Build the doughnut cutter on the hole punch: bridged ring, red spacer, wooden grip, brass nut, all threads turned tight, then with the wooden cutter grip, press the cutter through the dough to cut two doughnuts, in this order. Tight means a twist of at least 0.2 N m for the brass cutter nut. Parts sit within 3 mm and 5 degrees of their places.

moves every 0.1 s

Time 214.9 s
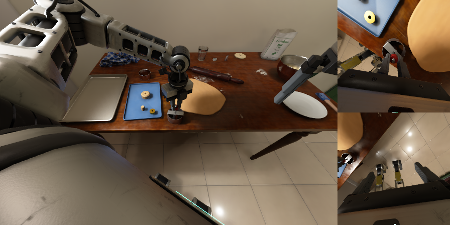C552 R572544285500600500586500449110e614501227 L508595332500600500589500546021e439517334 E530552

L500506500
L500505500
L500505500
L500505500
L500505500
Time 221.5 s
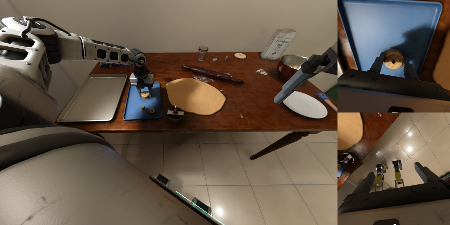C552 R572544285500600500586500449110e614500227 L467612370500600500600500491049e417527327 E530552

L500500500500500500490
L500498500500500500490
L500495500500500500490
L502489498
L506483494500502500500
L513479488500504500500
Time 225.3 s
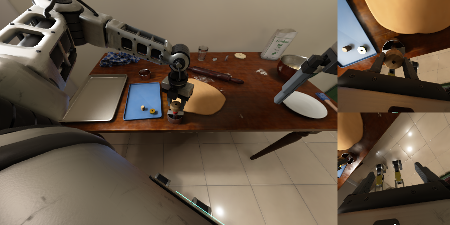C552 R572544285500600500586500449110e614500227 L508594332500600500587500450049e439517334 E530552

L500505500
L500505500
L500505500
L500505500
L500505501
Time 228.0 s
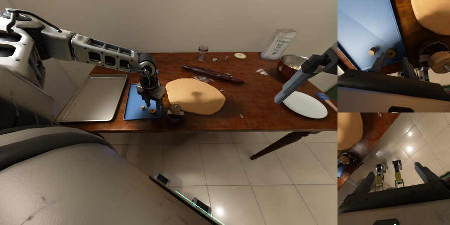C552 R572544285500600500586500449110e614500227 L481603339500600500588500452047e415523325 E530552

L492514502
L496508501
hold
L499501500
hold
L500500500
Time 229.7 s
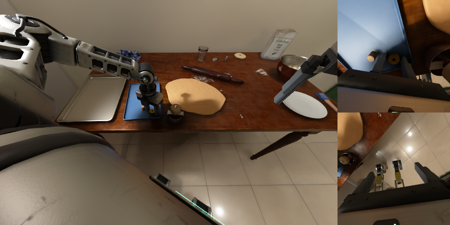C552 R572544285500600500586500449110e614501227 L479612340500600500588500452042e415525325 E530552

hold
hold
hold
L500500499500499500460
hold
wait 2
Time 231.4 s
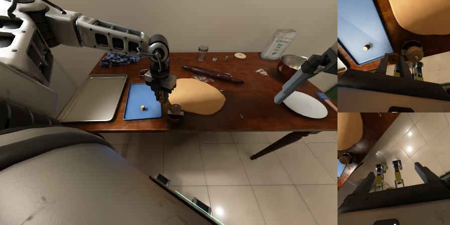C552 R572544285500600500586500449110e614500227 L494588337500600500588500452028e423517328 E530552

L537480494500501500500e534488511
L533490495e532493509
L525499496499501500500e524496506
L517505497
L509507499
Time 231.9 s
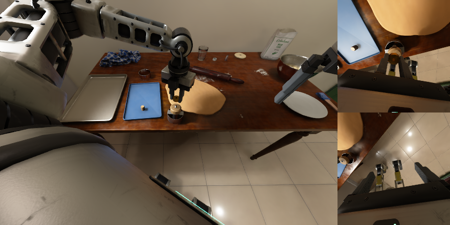C552 R572544285500600500586500449110e614500227 L508585335499600499587500450028e438513333 E530552

L503507500
L500504500
L500502500
hold
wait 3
L499500499
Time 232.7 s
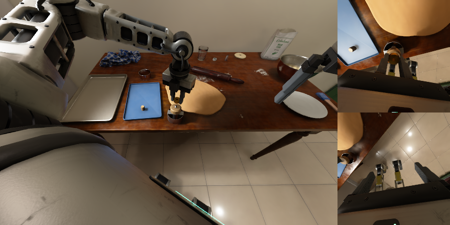C552 R572544285500600500586500449110e614500227 L509587335500600499587500450028e439514333 E530552

L499501497
L499502496
L498503496
L498502495
L498502495
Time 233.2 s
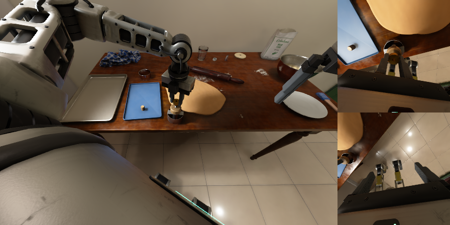C552 R572544285500600500586500449110e614500227 L508588333500600499587500450028e438515333 E530552

L499503497
L500504498
L500505499
L500505500
L500505500
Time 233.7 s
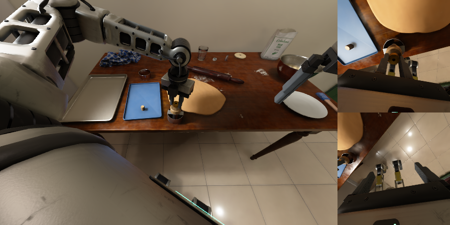C552 R572544285500600500586500449110e614500227 L507590332500600499587500450028e438516333 E530552

L500505500
L500505500
L500506500
L500507500500500500500
L500500500
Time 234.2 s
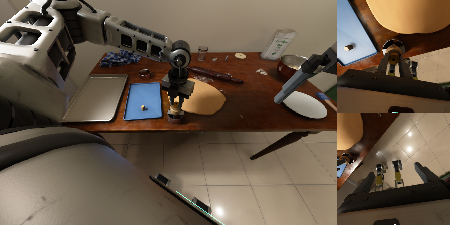C552 R572544285500600500586500449110e614500228 L508591332500600500587500450028e439516334 E530552

hold
hold
hold
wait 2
L500500500500500500512
hold
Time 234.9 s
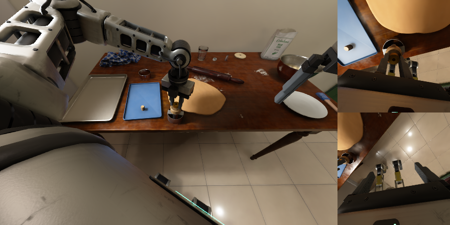C552 R572544285500600500586500449110e614500227 L508591332500600500587500450028e438516333 E530552

hold
hold
R499501500501499500481
R497504501502498500500
R493508503503496500500 L501499501500494500500
R487513505506494500500 L501499501500481500500
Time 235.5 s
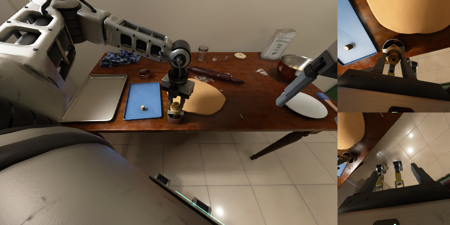C552 R571545286500600503588501452091e614501228 L508591332500600500589500453040e438516333 E530552

R482518508509491500500 L500500500500468500500
R479523509511489500500 L500500500500456500500
R477526510512488499500 L500500500500449500500e501498500
R475526511513487499500 L500500500500447500500
R475526511513487500500 L500500500500447500500e501497500
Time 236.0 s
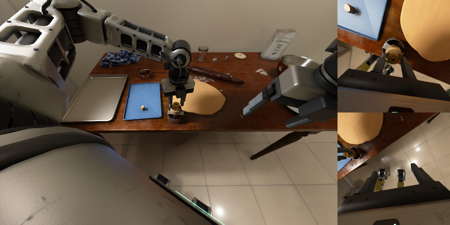C552 R559558291499597523596508472091e615507231 L508591332500600500595500532040e439516333 E530552

R475527510513487500500 L500500500500447500500
R474526510513487500500 L500500500500447500500
R474525510513487500500 L500500500500447500500e501496499
R474525510513486499500e496515514 L500500500500447500500
R474526510513486499500 L501499500500447500500
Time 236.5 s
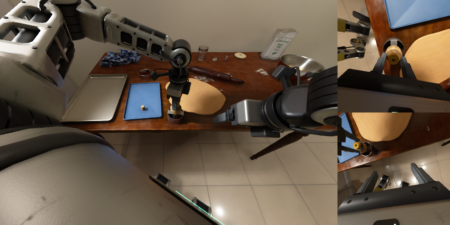C552 R545572297491589544599511499091e613515238 L508591332500600500525500597040e439514333 E530552

R474525510513487500500 L500500500500447500500
R474525509513487500500 L500501500500447500500
R474525509513487499500 L500500500500446500500
R474525509513487499500 L500500500500446500500e501496499
R474524510513487500500 L500500500500447500500
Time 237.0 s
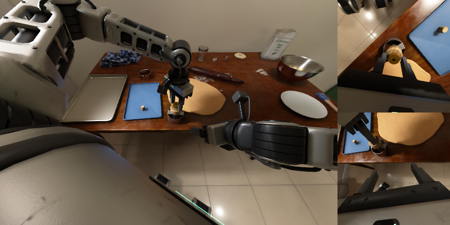C552 R531586302478577561596506526091e610529246 L508591332500600500431500573040e439513333 E530552

R475523511512488500500 L500499500500447500500
R477521514510490500500 L500500500500447500500
R479520517507493500500 L500500500500447500500
R482518521505495500500 L500500500500447501500e503496500
R484516524 L500500500500447501500
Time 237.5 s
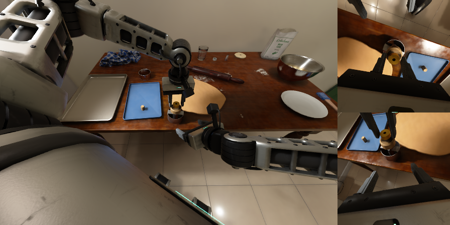C552 R518597310468566568590501543091e603542253 L508591332500600500402500482040e440512333 E530552

R486515526 L500500500500447500500
R487514528 L500501500500447500500e501497500
R488514527 L500500500500450500500
R489512524 L500500500500459500500
R490510521 L500500500500472500500
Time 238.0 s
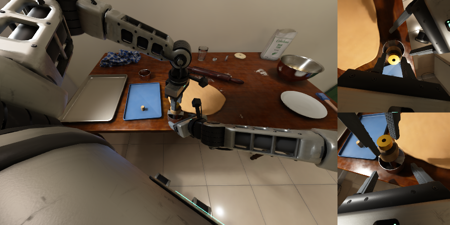C552 R512605323467566568590501543091e593547261 L508591332500600500449500414040e440511333 E530552

R491508519 L500500500500486500500
R493506515
R494504511
R496503508
R498502506
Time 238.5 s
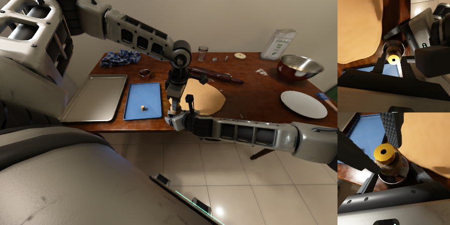C552 R508609332467566568590501543091e586549265 L508591332500600500466500406040e440511333 E530552

R498502504
hold
R500500500
R500500499500500500460
R500500500501500500460
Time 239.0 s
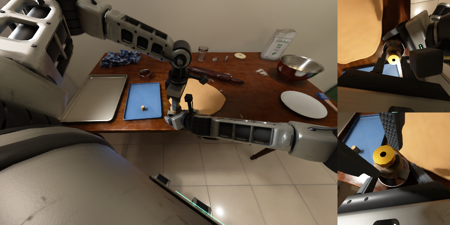C552 R507609333467566568590501543077e586549265 L508591332500600500466500406040e440511333 E530552

R500500500500500500460
R501500500500500500490
R500500500500500500490
R500500500500500500490
hold
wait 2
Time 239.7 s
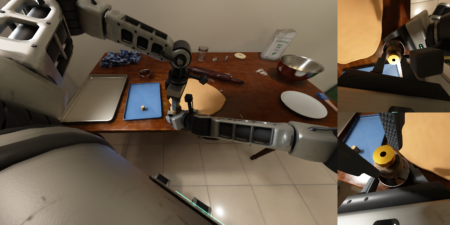C552 R507609333467566568590500543076e586549265 L508591332500600500466500406040e440511333 E530552

hold
L500500500500500500460
hold
hold
hold
L500503500500503500500
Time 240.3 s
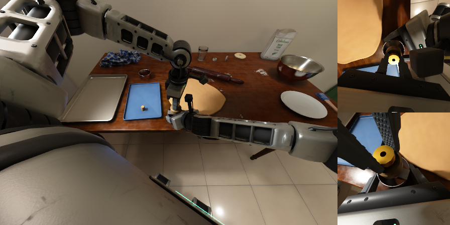C552 R507609333467566568590500543076e586549265 L508591332500600500465500406027e440511333 E530552

L500508500500510500500
L500511500500518500500
L499512500500525500500e502504501
L499512500500534500500e501504501
L499512500500545500500e500505501
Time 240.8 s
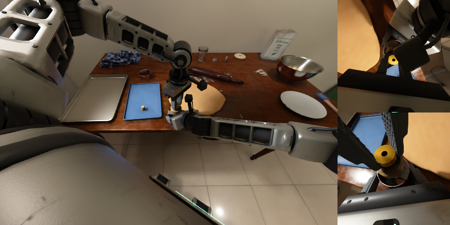C552 R507610334467566568590500543076e586549265 L508592333500600500427500432027e441512333 E530552

L499512500500551500500e500506501
L499512500500553500500e500507501
L499512501500554500500e500506501
L499512501500554500500
L499512501500554500500
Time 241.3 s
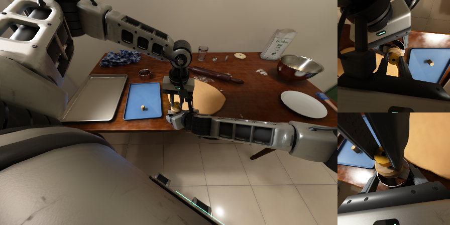C552 R507609334467566568590500543076e586549265 L508591333500600500403500524027e441512333 E530552

L499512500500554500500
L499512500500554500500
L499512500500554500500e501505501
L499512500499554500500e501504501
L499512500500555500500e501505501
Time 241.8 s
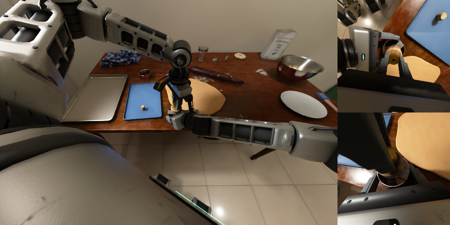C552 R507609334467566568590500543076e586549265 L508591333500600500468500595027e440513334 E530552

L499512500500554500500e501506501
L499512500499554500500e501506501
L499512500499554500500
L499512500500554500500
L499512500500554500500
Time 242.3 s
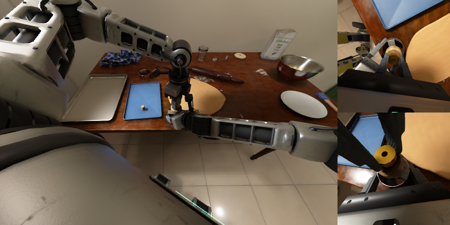C552 R507609334467566568590500543076e586549265 L508591333500600500562500578027e439514334 E530552

L499512500500554500500e502505501
L499512499500554500500e502504501
L499512499500554500500e502505501
L499512500500554500500e501506501
L499512500499554500500e501506501
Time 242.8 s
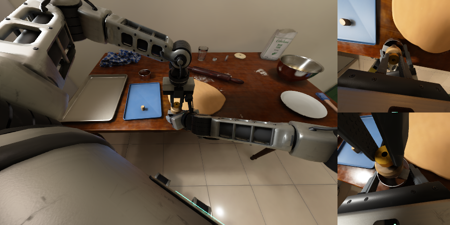C552 R507609333467566568590500543076e586549265 L508591333500600500599500490027e439515334 E530552

L499512500499554500500
L499512499500555500500
L499512499500555500500
L499512499500554500500e501505501
L498512500500550500500e501502500
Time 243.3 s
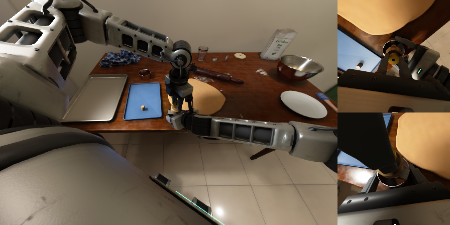C552 R507609333467566568590500543076e586549265 L508592333500600500545500411027e439516334 E530552

L498512500500542500500
L499512500500529500500
L499512500500514500500
hold
hold
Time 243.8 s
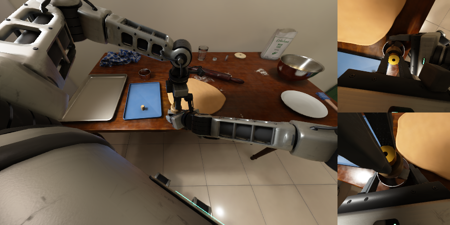C552 R507608334467566568590500543076e586548266 L508591333500600500512500401027e439515334 E530552

L498506500
L498501500500500500510
L499500500
hold
hold
L500500500500498500500
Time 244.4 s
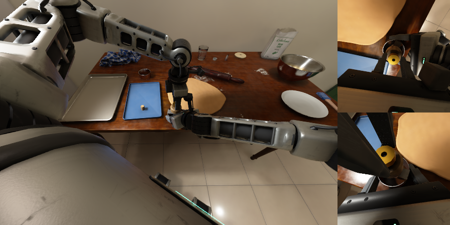C552 R507608333467566568590500543076e586548265 L508591332500600500512500401037e439515333 E530552

L500500500500487500500
L500500500500474500500
L500500500500462500500
L500500500500453500500e501496500
L500500500500449500500
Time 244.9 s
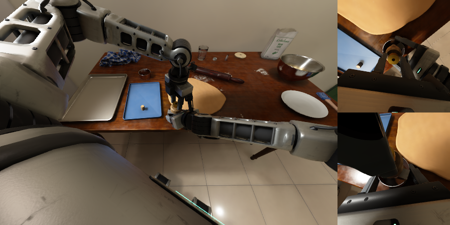C552 R507609333467566568590500543076e586548265 L508591332500600500561500421037e439515333 E530552

L500500500500449500500
L499501500500449500500
L500501500500448500500e500498500
L500501500500448500500
L500500500500449500500
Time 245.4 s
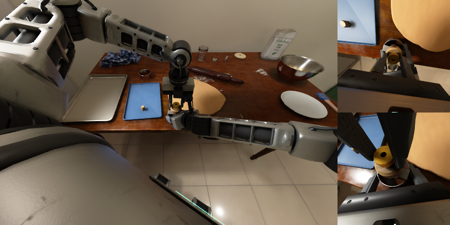C552 R507609333467566568590500543076e586549265 L508592332500600500600500506037e439515333 E530552

L500500500500449500500e500498500
L500500500500449500500
L500500500500448500500
L500500500500448500500e501496499
L500500500500449500500
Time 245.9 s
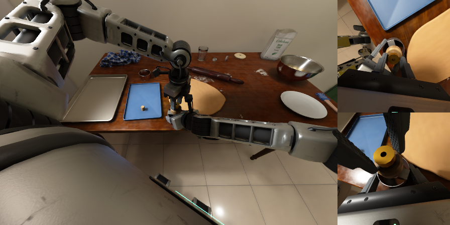C552 R507609333467566568590500543076e586549265 L508592332500600500552500585037e440513333 E530552

L500500500500449500500
L500500499500448500500
L500500499500448500500e501497500
L500500500500449500500
L500500500500449500500
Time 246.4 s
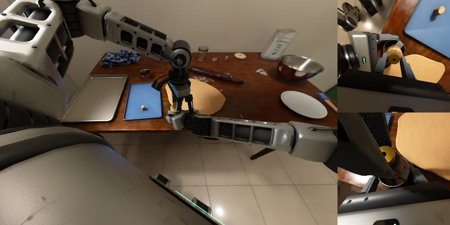C552 R507609333467566568590500543076e586549265 L508592332500600500459500591037e440513333 E530552

L500501500500449500500e502496499
L500501500500449500500
L500500500500448500500
L500500500500448500500
L500500500500449500500e503494499
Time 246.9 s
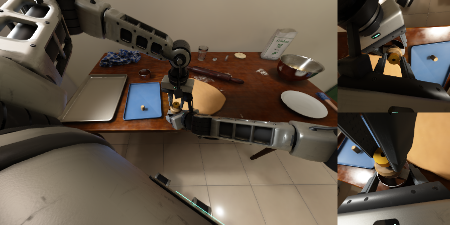C552 R507609333467566568590500543076e586548265 L508591332500600500404500528037e440511333 E530552

L500500500500449501500
L500499500500448501500
L500500500500448500500
L500500500500449500500
L500500500500450500500
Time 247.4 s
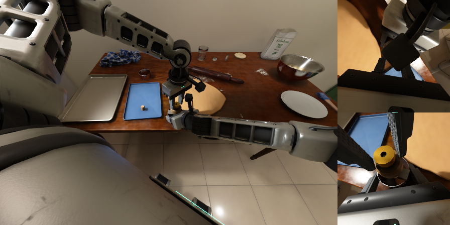C552 R507609333467566568590500543076e586548265 L508591332500600500423500437037e441509332 E530552

L500500500500457500500
L500500500500467500500e502495499
L500500500500482500500
L500500500500494500500
hold
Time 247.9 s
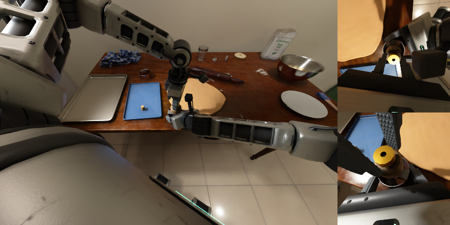C552 R507609333467566568590500543076e586548265 L508591332500600500472500404037e442507332 E530552

hold
L500500500500500500463
hold
hold
hold
L500503500500504500500
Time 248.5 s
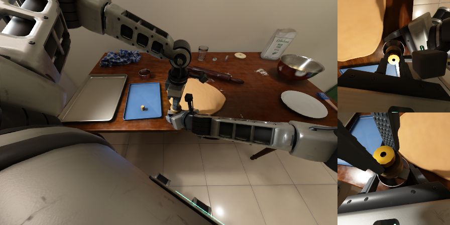C552 R507609333467566568590500543076e586548265 L508591332500600500472500404029e442507332 E530552

L500508500500510500500
L500511500500518500500
L499511500500527500500
L499511500500536500500
L499511500500546500500
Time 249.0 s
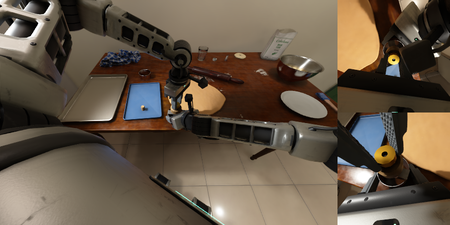C552 R507609334467566568590500543076e586549265 L508591332500600500436500423029e442509333 E530552

L499511500500552500500e500507502
L499511500500554500500e501504501
L499511500500555500500e500505501
L499511500500555500500e499506501
L499511500500554500500e499507502
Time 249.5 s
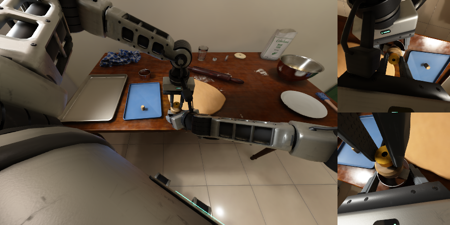C552 R507609333467566568590500543076e586549265 L508591332500600500401500511029e441510333 E530552

L499511500500554500500e499507502
L499511500500555500500e500506501
L499511500499555500500e499506501
L499511500499555500500e499508502
L499511500500554500500e499508502
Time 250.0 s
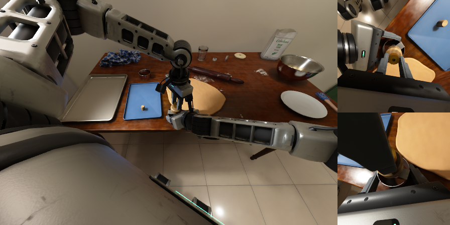C552 R507609333467566568590500543076e586549265 L508592333500600500457500590029e441512333 E530552

L499511500500554500500e500506501
L499511500499555500500e500507501
L499511500499555500500e500506501
L499511500499555500500e500505501
L499511500500554500500
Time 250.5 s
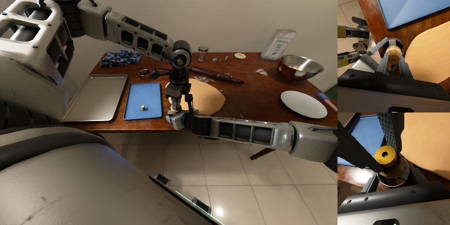C552 R507609334467566568590500543076e586549265 L508591333500600500554500584029e440512333 E530552

L499511500500554500500
L499511500499555500500
L499511500500555500500e502505501
L499511499500554500500e502504501
L499511499500555500500e502505501
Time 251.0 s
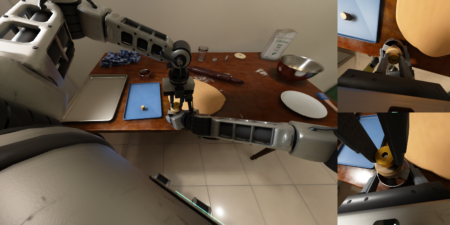C552 R507609333467566568590500543076e586549265 L508592333500600500600500500029e440514334 E530552

L499511500500555500500e501506501
L499511500500555501500e501505501
L499511500500554501500e501505501
L499511500500554500500e501505501
L499511500500550500500
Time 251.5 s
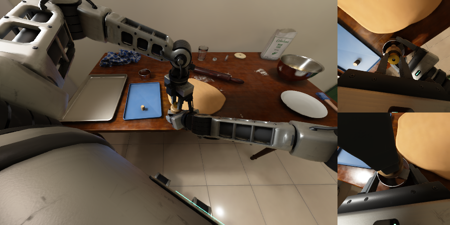C552 R507609333467566568590500543076e586548265 L508591333500600500553500415029e440514334 E530552

L499511500500541500500
L499511500500528500500
L499511500500513500500
hold
L499511500500501500500
